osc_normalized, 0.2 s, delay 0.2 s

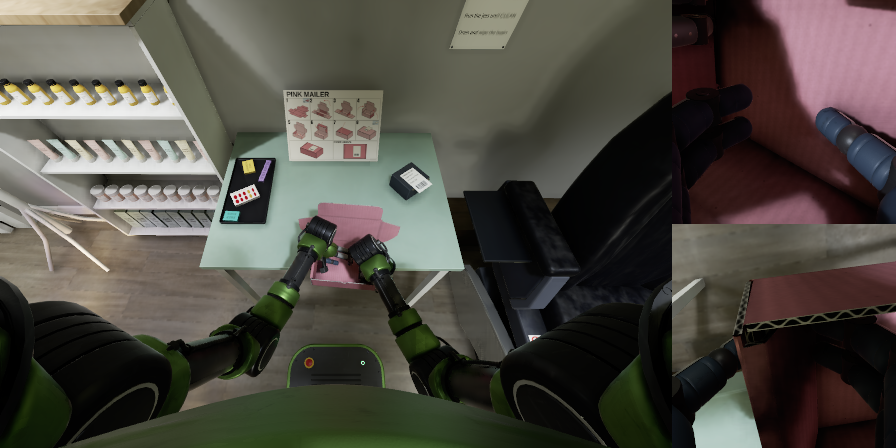R 397 -132 24, 1 11 -99, 10 99 11, 32, tips 0 -24 145, 12 25 146, -12 25 146. L 459 -23 34, -3 -55 -83, 4 83 -55, 40, tips 0 29 146, 12 -28 146, -12 -28 147. Base. Head 0 60. Camera 95 -2 936, 50 0 -87, 0 -100 0

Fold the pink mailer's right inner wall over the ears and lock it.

[0.000, 0.000, 0.000, 0.000, 0.000, 0.000, 0.48, 0.000, -0.007, 0.000, 0.000, 0.000, 0.000, 0.000, 0.000, 0.000, 0.000, 0.000, 0.000, 0.000, 0.000, 0.000, -0.06, 0.000, 0.000, 0.000, 0.000, 0.000, 0.000, 0.000, 0.000, 0.000, 0.000, 0.000, 0.000, 0.000, 0.000]
